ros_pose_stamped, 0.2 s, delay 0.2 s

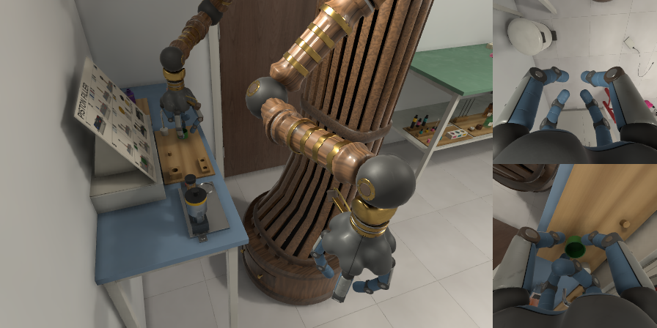R 470 -270 853, 0 0 -100, 90 -44 0, 0, tips 0 -39 178, 30 0 181, 0 -26 114, -30 1 181. L 416 544 925, -2 -2 -100, -86 -50 2, 40, tips 0 30 179, 30 0 179, 0 -30 179, -30 0 179. Base. Camera 775 732 1514, -40 -66 -63, -86 51 2
right_pose: {position: {x: 0.4704, y: -0.2703, z: 0.8535}, orientation: {x: 0.849, y: 0.529, z: 0.000, w: 0.001}}
right_gripper: {position: 0.0000}
right_thumb: {thumb_x: 0.0000, thumb_y: -0.0386, thumb_z: 0.1785}
right_index: {index_x: 0.0304, index_y: 0.0004, index_z: 0.1810}
right_middle: {middle_x: -0.0001, middle_y: -0.0263, middle_z: 0.1135}
right_ring: {ring_x: -0.0302, ring_y: 0.0007, ring_z: 0.1813}
left_pose: {position: {x: 0.4157, y: 0.5443, z: 0.9252}, orientation: {x: 0.867, y: -0.498, z: -0.003, w: 0.011}}
left_gripper: {position: 0.0397}
left_thumb: {thumb_x: 0.0000, thumb_y: 0.0297, thumb_z: 0.1789}
left_index: {index_x: 0.0296, index_y: 0.0001, index_z: 0.1785}
left_middle: {middle_x: 0.0000, middle_y: -0.0296, middle_z: 0.1785}
left_ring: {ring_x: -0.0297, ring_y: 0.0001, ring_z: 0.1785}
base: {forward: 0.0000, left: 0.0000, turn_left: 0.000}

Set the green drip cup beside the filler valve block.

right_pose: {position: {x: 0.4815, y: -0.1956, z: 0.8853}, orientation: {x: 0.835, y: 0.551, z: 0.000, w: -0.001}}
right_thumb: {thumb_x: 0.0000, thumb_y: -0.0382, thumb_z: 0.1785}
right_index: {index_x: 0.0275, index_y: 0.0008, index_z: 0.1802}
right_middle: {middle_x: -0.0001, middle_y: -0.0264, middle_z: 0.1132}
right_ring: {ring_x: -0.0274, ring_y: 0.0008, ring_z: 0.1803}
left_pose: {position: {x: 0.4157, y: 0.5444, z: 0.9251}, orientation: {x: 0.867, y: -0.498, z: -0.002, w: 0.011}}
left_gripper: {position: 0.0402}
left_thumb: {thumb_x: 0.0000, thumb_y: 0.0300, thumb_z: 0.1790}
left_index: {index_x: 0.0300, index_y: 0.0000, index_z: 0.1787}
left_middle: {middle_x: 0.0000, middle_y: -0.0299, middle_z: 0.1787}
left_ring: {ring_x: -0.0300, ring_y: 0.0000, ring_z: 0.1787}
base: {forward: -0.0001, left: 0.0001, turn_left: 0.000}
